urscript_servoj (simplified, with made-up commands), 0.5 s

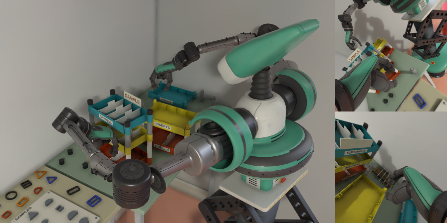R joints 127 38 -110 108 78 -50 52, 544 -25 248, 9 5 -99, 89 45 10, 29, tips 15 25 124, 24 69 126, 7 69 125, -10 41 64, -21 39 58. L joints 83 91 -71 98 134 -92 -88, 381 381 196, 0 -10 -99, 12 99 -10, 24, tips 15 -27 124, 24 -66 126, 6 -67 125, -10 -41 66, -22 -39 59. Torso joints 222. Base. Camera -424 910 978, 59 -60 -53, -70 -72 3
right: servoj([2.2228, 0.6577, -1.9249, 1.8833, 1.3638, -0.8762, 0.9036])
right: rq_move(178)
right: set_thumb([0.015, 0.025, 0.124])
right: set_index([0.024, 0.069, 0.126])
right: set_middle([0.007, 0.069, 0.125])
right: set_ring([-0.010, 0.041, 0.064])
right: set_little([-0.021, 0.039, 0.058])
left: servoj([1.4551, 1.5831, -1.2456, 1.7066, 2.3303, -1.6003, -1.5425])
left: rq_move(190)
left: set_thumb([0.015, -0.027, 0.124])
left: set_index([0.024, -0.066, 0.126])
left: set_middle([0.006, -0.067, 0.125])
left: set_ring([-0.010, -0.041, 0.066])
left: set_little([-0.022, -0.039, 0.059])
set_torso([0.222])
set_base([0.000, 0.000, 0.0000])

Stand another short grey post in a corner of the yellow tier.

right: servoj([2.2639, 0.8231, -2.0261, 2.0401, 1.1588, -1.0565, 1.2748])
right: rq_move(177)
right: set_index([0.023, 0.069, 0.126])
right: set_middle([0.007, 0.068, 0.126])
right: set_ring([-0.010, 0.040, 0.066])
right: set_little([-0.021, 0.039, 0.060])
left: rq_move(191)
left: set_thumb([0.016, -0.027, 0.124])
left: set_little([-0.021, -0.039, 0.059])
set_base([0.000, 0.000, 0.0002])
